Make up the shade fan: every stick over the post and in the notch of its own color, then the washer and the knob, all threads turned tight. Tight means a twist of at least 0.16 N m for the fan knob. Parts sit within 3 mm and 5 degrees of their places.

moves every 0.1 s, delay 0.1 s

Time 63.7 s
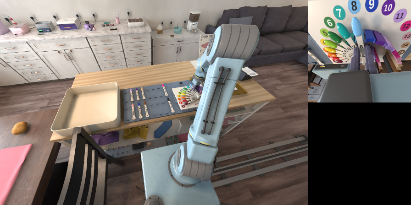C552 R572637390500600500594500533015e552535329

hold
R499497500
R498491499
R492489497500501500500
R481492493
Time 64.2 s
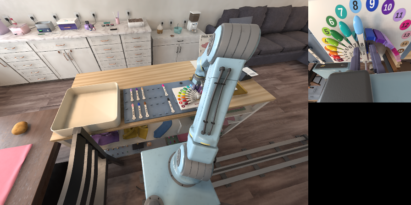C552 R572634389500600500594500533022e551534328

R468497488499501500500
R457500484500502500500
R451502482500502500500
R448503481
R450504481500502500500
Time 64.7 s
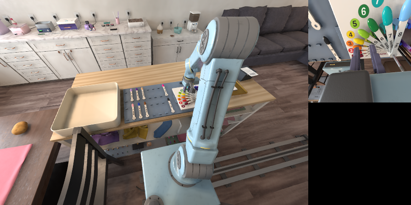C552 R551634382500600500595500530022e543529322

R449505481500502500500
R449505481500502500500
R450505482
R449505481499502500500
R449505481
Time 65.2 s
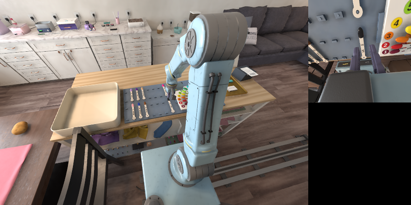C552 R523636372500600500596500527022e531526316

R449505481500502500500
R449506482
R449507481500502500500
R450507481
R450507481500502501500
